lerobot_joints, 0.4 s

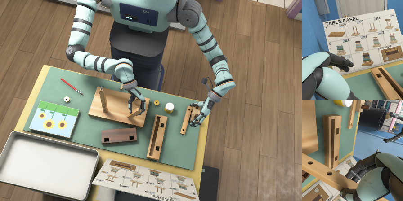R joints 71 18 -47 95 56 -81 -16, 567 92 182, 80 -8 -59, -4 98 -18, 15, tips 13 26 104, 20 54 105, 6 54 104. L joints 22 45 22 110 94 -93 58, 515 351 186, 19 -59 -79, -98 -14 -13, 81, tips 13 10 103, 20 -89 104, 5 -90 105. Torso joints 229. Base. Camera 999 161 1312, -41 -1 -91, -21 97 9
{"right_j1.pos": 71.5, "right_j2.pos": 18.3, "right_j3.pos": -47.3, "right_j4.pos": 95.3, "right_j5.pos": 56.0, "right_j6.pos": -81.0, "right_j7.pos": -15.5, "right_grip.pos": 18, "right_thumb_x.pos": 13.0, "right_thumb_y.pos": 26.4, "right_thumb_z.pos": 103.8, "right_index_x.pos": 19.7, "right_index_y.pos": 53.5, "right_index_z.pos": 105.0, "right_middle_x.pos": 5.7, "right_middle_y.pos": 53.7, "right_middle_z.pos": 104.4, "left_j1.pos": 22.1, "left_j2.pos": 45.0, "left_j3.pos": 21.7, "left_j4.pos": 109.8, "left_j5.pos": 94.5, "left_j6.pos": -93.1, "left_j7.pos": 58.2, "left_grip.pos": 100, "left_thumb_x.pos": 12.7, "left_thumb_y.pos": 10.4, "left_thumb_z.pos": 103.3, "left_index_x.pos": 19.9, "left_index_y.pos": -89.0, "left_index_z.pos": 104.3, "left_middle_x.pos": 5.4, "left_middle_y.pos": -89.5, "left_middle_z.pos": 105.2, "t1.pos": 229.3, "forward.pos": 0.0, "left.pos": 0.0, "turn_left.pos": 0.0}

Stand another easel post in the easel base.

{"right_j1.pos": 67.2, "right_j2.pos": 19.9, "right_j3.pos": -47.2, "right_j4.pos": 100.3, "right_j5.pos": 48.8, "right_j6.pos": -76.5, "right_j7.pos": -15.1, "right_grip.pos": 0, "right_thumb_x.pos": 14.9, "right_thumb_y.pos": 45.2, "right_thumb_z.pos": 96.7, "right_index_x.pos": 18.2, "right_index_y.pos": 43.5, "right_index_z.pos": 101.8, "right_middle_x.pos": 5.0, "right_middle_y.pos": 43.9, "right_middle_z.pos": 100.5, "left_j1.pos": 22.2, "left_j2.pos": 45.0, "left_j3.pos": 21.6, "left_j4.pos": 109.8, "left_j5.pos": 94.5, "left_j6.pos": -93.1, "left_j7.pos": 58.2, "left_grip.pos": 100, "left_thumb_x.pos": 12.7, "left_thumb_y.pos": 10.3, "left_thumb_z.pos": 103.3, "left_index_x.pos": 19.8, "left_index_y.pos": -88.9, "left_index_z.pos": 104.3, "left_middle_x.pos": 5.4, "left_middle_y.pos": -89.5, "left_middle_z.pos": 105.2, "t1.pos": 229.3, "forward.pos": 0.0, "left.pos": 0.0, "turn_left.pos": 0.0}
